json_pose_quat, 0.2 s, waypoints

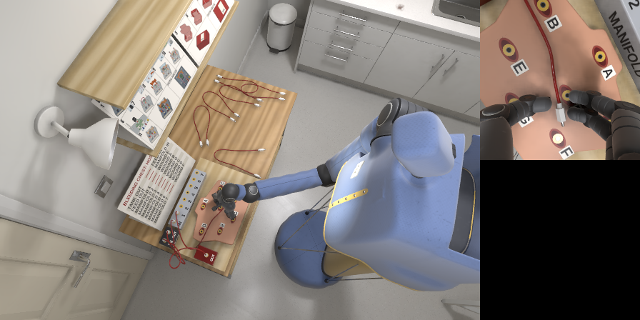R 613 122 864, 14 9 -99, 83 -56 6, 25, tips 0 -25 158, 15 23 160, -15 23 160. Base. Camera 389 439 2438, 14 -35 -93, -93 -37 0
{"arm": {"position": [0.613, 0.122, 0.864], "rotation": [0.007, -0.878, -0.472, -0.082], "gripper": 0.025, "thumb": [0.000, -0.025, 0.158], "index": [0.015, 0.023, 0.160], "middle": [-0.015, 0.023, 0.160]}, "base": [0.000, 0.000, 0.000]}

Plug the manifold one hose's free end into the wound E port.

{"arm": {"position": [0.612, 0.121, 0.863], "gripper": 0.019, "thumb": [0.000, -0.020, 0.158], "index": [0.015, 0.018, 0.160], "middle": [-0.015, 0.018, 0.160]}}
